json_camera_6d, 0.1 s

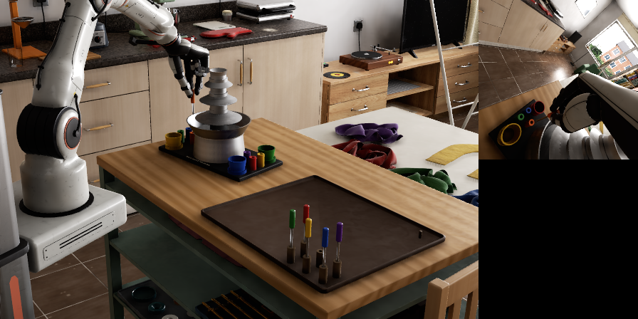R -157 -225 2259, 19 92 35, 44 -40 80, 1, tips 21 55 176, 33 76 178, 8 79 177, -14 61 79, -31 59 72. Base. Camera 1703, 0 -93 -37
{"arm": {"position": [-0.157, -0.225, 2.259], "rotation": [-0.877, -0.008, 0.480, 0.443, -0.400, 0.802], "gripper": 0.001, "thumb": [0.021, 0.055, 0.176], "index": [0.033, 0.076, 0.178], "middle": [0.008, 0.079, 0.177], "ring": [-0.014, 0.061, 0.079], "little": [-0.031, 0.059, 0.072]}, "base": [0.000, 0.000, 0.000]}

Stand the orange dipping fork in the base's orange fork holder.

{"arm": {"position": [-0.156, -0.224, 2.257], "rotation": [-0.877, -0.008, 0.480, 0.443, -0.400, 0.802], "gripper": 0.000, "thumb": [0.021, 0.063, 0.173], "index": [0.033, 0.073, 0.176], "middle": [0.008, 0.074, 0.175], "ring": [-0.014, 0.062, 0.079], "little": [-0.030, 0.059, 0.072]}, "base": [0.000, 0.000, 0.000]}
